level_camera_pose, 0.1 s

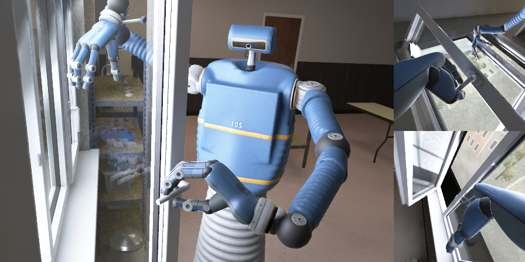R -347 248 1241, 0 100 0, -43 0 -90, 154, tips 26 -17 196, 37 167 199, 7 168 200, -22 168 194. L -22 456 790, -87 42 25, 35 89 -28, 24, tips 27 -49 198, 37 -100 199, 7 -98 199, -22 -98 194. Camera 1881, 2 33 94, 100 -7 0
R413562560500600500457500410154t500500500i500500500m500500500r500500500 L494614448413542525535589472024t500500500i500500500m500500500r500500500

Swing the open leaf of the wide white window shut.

R414562560500600500457500410154 L494614448413542525535589472017t500497500i500504500m500505500r500505500
